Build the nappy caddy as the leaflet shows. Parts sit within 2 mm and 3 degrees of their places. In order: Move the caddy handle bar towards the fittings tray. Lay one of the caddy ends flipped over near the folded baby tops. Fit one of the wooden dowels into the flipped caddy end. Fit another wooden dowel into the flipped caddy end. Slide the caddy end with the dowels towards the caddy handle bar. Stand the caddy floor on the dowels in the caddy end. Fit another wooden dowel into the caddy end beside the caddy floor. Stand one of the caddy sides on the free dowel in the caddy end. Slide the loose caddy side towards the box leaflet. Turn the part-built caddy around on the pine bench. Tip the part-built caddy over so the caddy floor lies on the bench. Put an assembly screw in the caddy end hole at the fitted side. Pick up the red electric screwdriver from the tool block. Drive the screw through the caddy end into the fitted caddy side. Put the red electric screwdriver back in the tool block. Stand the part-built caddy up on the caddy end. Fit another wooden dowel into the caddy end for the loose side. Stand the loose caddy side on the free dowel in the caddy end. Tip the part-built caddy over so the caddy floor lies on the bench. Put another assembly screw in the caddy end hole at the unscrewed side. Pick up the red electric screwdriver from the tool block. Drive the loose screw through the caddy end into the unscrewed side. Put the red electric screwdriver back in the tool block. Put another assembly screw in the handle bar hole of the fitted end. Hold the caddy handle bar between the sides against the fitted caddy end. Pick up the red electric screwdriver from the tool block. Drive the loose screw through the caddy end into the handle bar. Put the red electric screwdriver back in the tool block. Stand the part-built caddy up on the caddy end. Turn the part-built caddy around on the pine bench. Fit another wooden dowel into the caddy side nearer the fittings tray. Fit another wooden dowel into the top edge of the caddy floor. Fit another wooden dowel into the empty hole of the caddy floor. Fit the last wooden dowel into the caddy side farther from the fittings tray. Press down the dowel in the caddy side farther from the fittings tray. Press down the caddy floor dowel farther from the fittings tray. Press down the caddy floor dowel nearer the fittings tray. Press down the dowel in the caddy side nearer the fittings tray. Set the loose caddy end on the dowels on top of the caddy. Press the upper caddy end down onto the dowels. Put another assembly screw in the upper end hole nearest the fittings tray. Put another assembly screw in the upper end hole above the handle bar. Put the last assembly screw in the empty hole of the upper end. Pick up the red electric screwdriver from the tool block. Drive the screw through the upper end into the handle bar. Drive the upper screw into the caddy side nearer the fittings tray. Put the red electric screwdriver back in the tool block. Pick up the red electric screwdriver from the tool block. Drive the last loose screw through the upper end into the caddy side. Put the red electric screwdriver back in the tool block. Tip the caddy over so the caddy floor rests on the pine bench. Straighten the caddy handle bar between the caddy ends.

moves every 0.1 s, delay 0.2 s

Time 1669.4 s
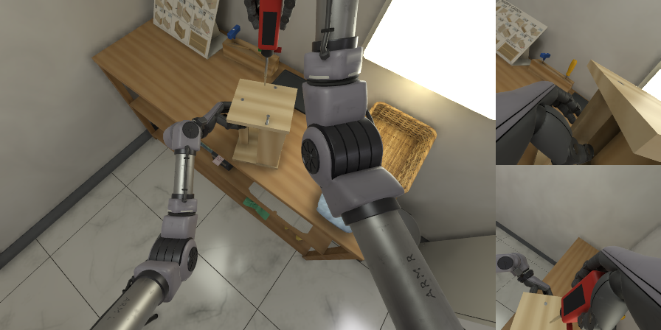C566 R507569353494599491419500559031t494522621i522564624m505574626r486579622l464584610e531573285 L493650357591541502502500400045t515483624i523423625m505423625r487424622l466425610e452639250 E500566

hold
Rt520546482r502492499
hold
hold
L490495500
L480491501
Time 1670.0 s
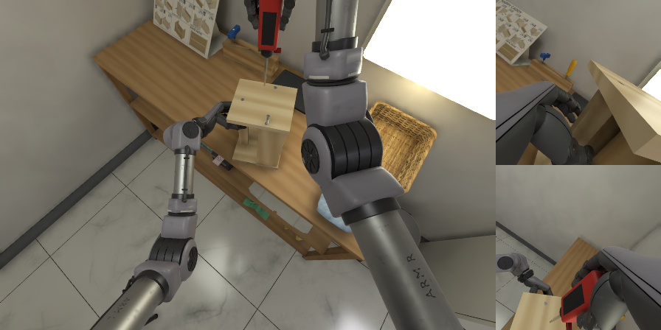C566 R507569353494599491419500559032t495522621i522565624m505574626r486579622l464584610e531573285 L493650357591541502502500400046t515483624i523423625m505423625r487423622l466423610e452639250 E500566

L472488501500501500500
L473488501
L477489501501501500500
L483492500
L491496500
